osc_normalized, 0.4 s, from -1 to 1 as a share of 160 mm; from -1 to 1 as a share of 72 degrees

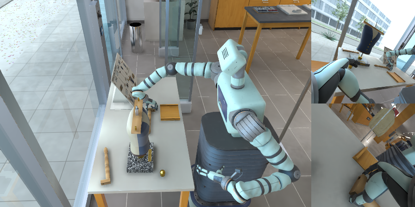R 503 -326 16, 0 0 -100, -100 3 0, 40, tips 13 3 104, 13 75 105, 5 36 63. L 214 277 152, -3 -94 -34, -100 3 1, 81, tips 12 25 95, 18 -103 95, 3 -104 96. Base. Camera 504 955 1142, -2 -77 -64, -100 3 -1

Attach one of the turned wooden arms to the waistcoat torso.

[0.000, 0.000, 0.000, 0.000, 0.000, 0.000, 0.29, 0.000, 0.023, 0.000, 0.000, -0.038, 0.000, 0.000, 0.000, 0.000, 0.000, 0.000, 0.000, 0.000, 0.000, 0.000, -1.00, 0.000, 0.000, 0.000, 0.000, 0.000, 0.000, 0.000, 0.000, 0.000, 0.000, 0.000, 0.000]
